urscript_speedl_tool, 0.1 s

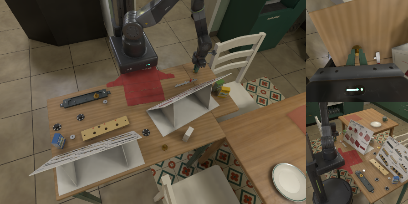R 338 946 876, 0 100 -1, 24 -1 -97, 11. Base. Camera 1770, 4 84 54, 100 -4 0

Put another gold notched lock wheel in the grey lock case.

speedl(in_tool([0.003, 0.001, -0.069, 0.00, 0.00, 0.00]), a=5)
rq_move(255)
set_base([0.000, 0.000, 0.00])
